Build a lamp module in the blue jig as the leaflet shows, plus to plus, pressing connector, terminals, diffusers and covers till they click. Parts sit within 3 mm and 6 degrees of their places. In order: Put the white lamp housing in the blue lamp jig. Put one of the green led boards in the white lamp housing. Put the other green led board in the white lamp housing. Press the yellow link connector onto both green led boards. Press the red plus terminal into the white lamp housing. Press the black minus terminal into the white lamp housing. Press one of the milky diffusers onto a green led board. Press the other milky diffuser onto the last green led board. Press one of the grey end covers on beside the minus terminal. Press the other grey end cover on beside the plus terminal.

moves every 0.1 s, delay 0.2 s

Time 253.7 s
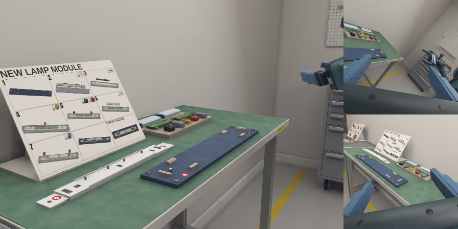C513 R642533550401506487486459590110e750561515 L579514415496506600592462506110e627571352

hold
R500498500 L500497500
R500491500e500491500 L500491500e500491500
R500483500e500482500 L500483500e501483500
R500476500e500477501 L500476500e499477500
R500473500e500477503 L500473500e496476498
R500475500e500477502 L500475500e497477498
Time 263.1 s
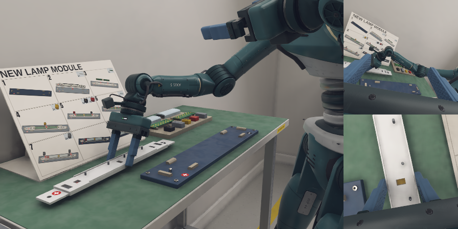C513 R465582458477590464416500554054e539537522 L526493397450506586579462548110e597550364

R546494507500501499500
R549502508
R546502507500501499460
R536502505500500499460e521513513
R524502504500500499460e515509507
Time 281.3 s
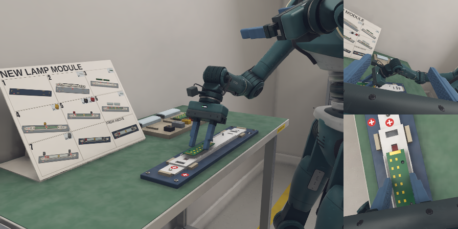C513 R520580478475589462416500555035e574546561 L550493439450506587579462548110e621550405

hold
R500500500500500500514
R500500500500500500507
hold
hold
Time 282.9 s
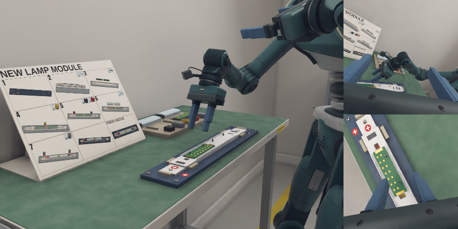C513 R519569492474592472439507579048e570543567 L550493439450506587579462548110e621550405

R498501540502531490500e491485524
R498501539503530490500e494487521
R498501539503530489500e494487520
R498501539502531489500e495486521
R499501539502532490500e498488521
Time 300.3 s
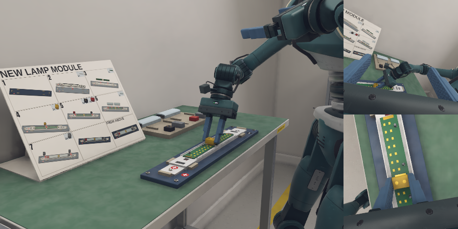C513 R530580494476590464416500555029e568536584 L550493439450506587579462548110e621550405

R500502500
R500500500501500500514
R500500500500500500511
R500499500500500500500
hold
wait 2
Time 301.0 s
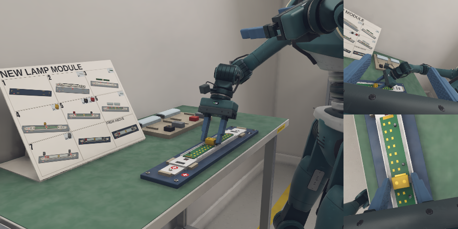C513 R530580494476590464416500555040e568536584 L550493439450506587579462548110e621550405

R501489502
R502478506500500500506
R501474519
R499478533
R498487543499500500500
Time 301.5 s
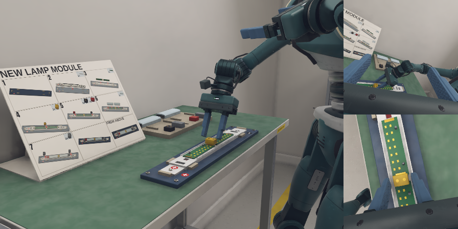C513 R531576495476590464416500555040e567535585 L550493439450506587579462548110e621550405

R497496549
R497501551499500500500
R497502550
R497502550499500501500
R497502550
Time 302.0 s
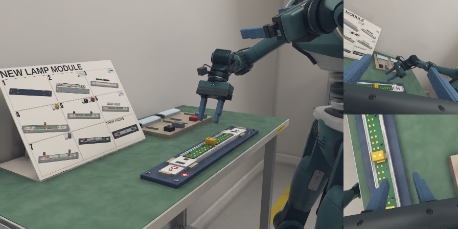C513 R530569517476590463416500555046e574529605 L550493439450506587579462548110e621550405

R497502551
R496501551499500500500e527476531
R497502551
R497502550
R497502551499500500500
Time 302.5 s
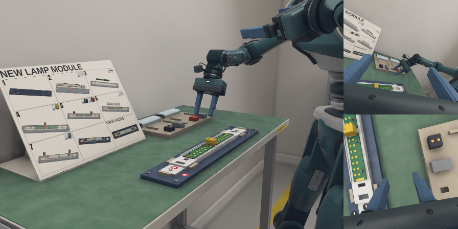C513 R528570545475589462416500555046e589519624 L550493439450506587579462548110e621550405

R497501550499500501500
R497501547
R497501542
R498501533499500500500
R499501522
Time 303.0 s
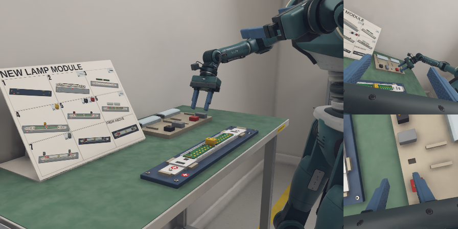C513 R527571573473588461417499555046e604507635 L550493439450506587579462548110e621550405

R499500511
hold
hold
hold
R497510495
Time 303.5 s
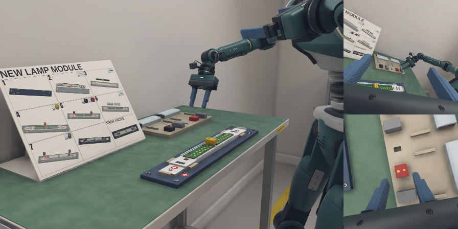C513 R526571582473588460417500555046e606505636 L550493439450506587579462548110e621550405

R494519491
R493522490
R494518493501500500500
R496515493
R497512495
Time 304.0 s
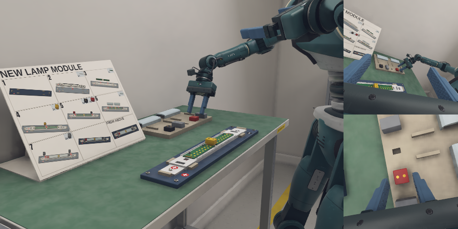C513 R524578578474588460416500555046e603509634 L550493439450506587579462548110e621550405

R498507497
hold
hold
R500499500500500500460
R500499500500500500460
R500500500500500500460
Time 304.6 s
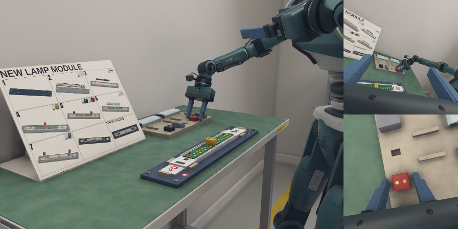C513 R523582577474588461416500555046e601513632 L550493439450506587579462548110e621550405

R500500500500500500467
hold
hold
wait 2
R500489500
R500476498
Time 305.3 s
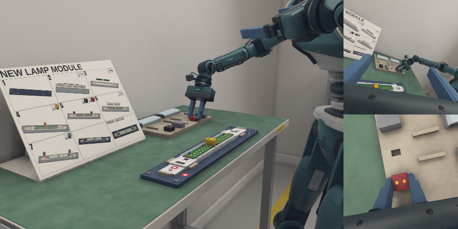C513 R523582577474588461416500555029e601512632 L550493439450506587579462548110e621550405

R499467491
R498466480
R497478465
R496492453
R496501448e472517481
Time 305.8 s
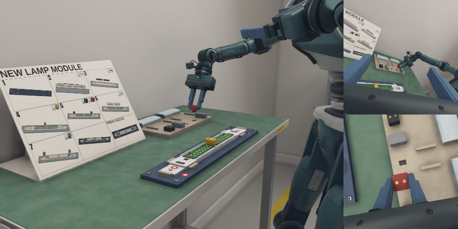C513 R522568571473588461417499555029e600509633 L550493439450506587579462548110e621550405

R495502448500501501500e471517478
R496502447
R496502448
R495501448
R496502448
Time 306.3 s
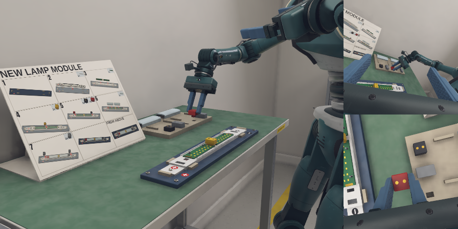C513 R519569540473588461417499556029e583520619 L550493439450506587579462548110e621550405

R496502449
R496502448
R496501447
R496502448
R496502448
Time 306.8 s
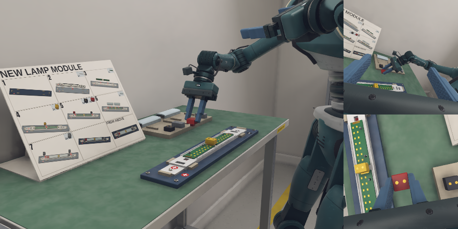C513 R517570515473588461417500555029e571527603 L550493439450506587579462548110e621550405

R496502448
R496501448
R496501448
R497501450
R497501455
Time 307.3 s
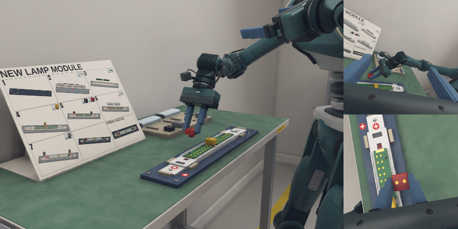C513 R514571484474588461417500555029e560530574 L550493439450506587579462548110e621550405

R497501465
R498501477
R499500489
hold
R500500500
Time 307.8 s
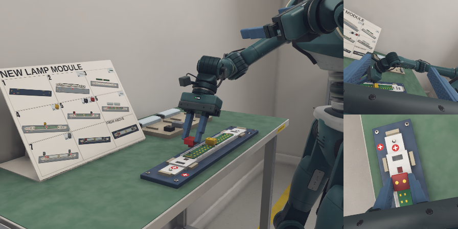C513 R513572468473588461417499555029e558528559 L550493439450506587579462548110e621550405

hold
R499501499
R496505494
R493509489500499500500
R493510488
R494509490
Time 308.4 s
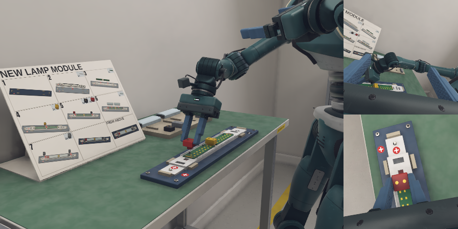C513 R512574466474588461416500555029e558528555 L550493439450506587579462548110e621550405

R496508494
R499508498
R500507500
R500506500
R500506500
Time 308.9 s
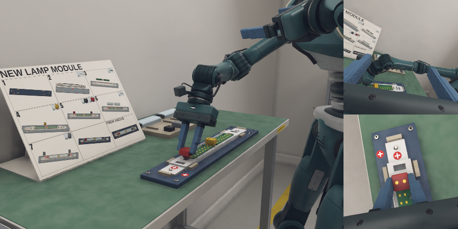C513 R510578463474588461416499555029e559528551 L550493439450506587579462548110e621550405

R500506500
R500507500
R500507500
hold
R500507500500500500500
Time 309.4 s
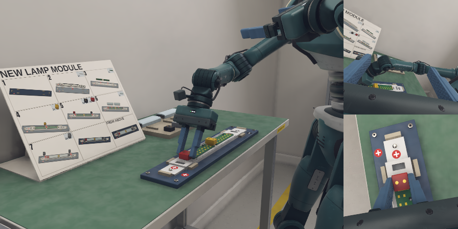C513 R510580463474588460416500555029e559529551 L550493439450506587579462548110e621550405

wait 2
R501503500
R501501500500500499515
R501500500500500499511
R500499500
hold
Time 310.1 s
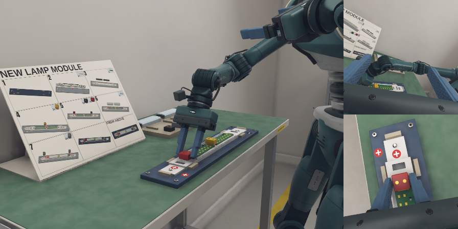C513 R510580463474588460416500555040e559529551 L550494439450506587579462548110e621550405

hold
hold
R501488502
R501477506500500500506
R499473520
R497478534501500500500
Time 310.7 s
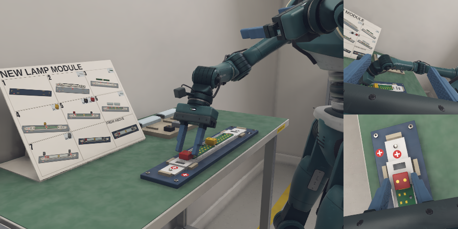C513 R510575464474588460416500555040e558527553 L550493439450506587579462548110e621550405

R494487545502500499500
R493496550502500498500
R493501553502500498500
R493502553502500499500
R493502552502500499500
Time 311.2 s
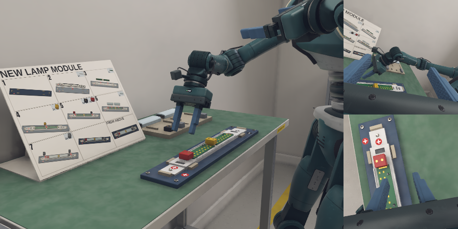C513 R508569487475589462416500555046e557526573 L550493439450506587579462548110e621550405

R493502552502500498500
R493502552502500498500
R493501552502500499500
R492501553502500499500
R493502552502500499500
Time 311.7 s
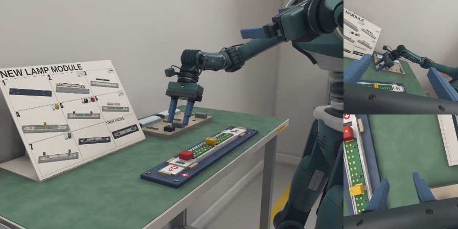C513 R505570512477591465416500555046e561525590 L550493439450506587579462548110e621550405

R493502549502500499500
R494501545502500498500
R495501535
R497500523501500499500
R498501512501500500500
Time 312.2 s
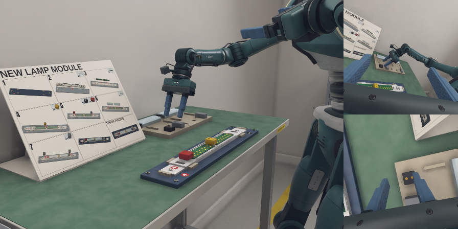C513 R501570538479592468416500555046e568521605 L550493439450506587579462548110e621550405

hold
hold
hold
hold
R498510496
R497520493
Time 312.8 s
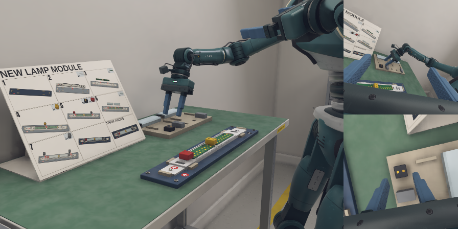C513 R500570543479593469416500555046e570520608 L550493439450506587579462548110e621550405

R497522492
R496518494501500500500
R496515495
R498512496
R499507498
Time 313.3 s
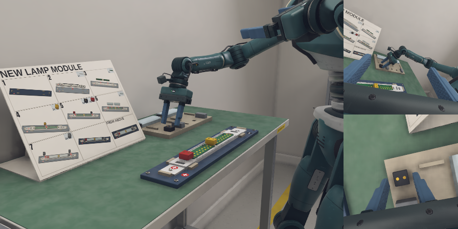C513 R499579540480593470416499555046e569523604 L550493439450506587579462548110e621550405

hold
hold
R500500500500501500460
R500500500500501500460
R500500500500500500460
R500500500500500500466
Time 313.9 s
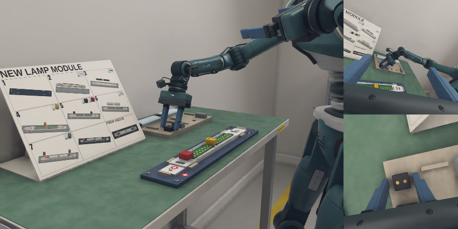C513 R498582539479593470417499556039e568524602 L550493439450506587579462548110e621550405

hold
hold
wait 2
R500488500
R501475500
R511467498
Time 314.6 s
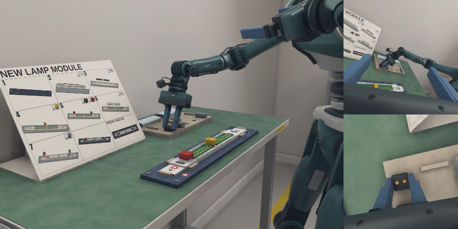C513 R498582539479593470417499556029e568524602 L550493439450506587579462548110e621550405

R525468497
R539481495
R549495493
R554504492
R554504492499499499500
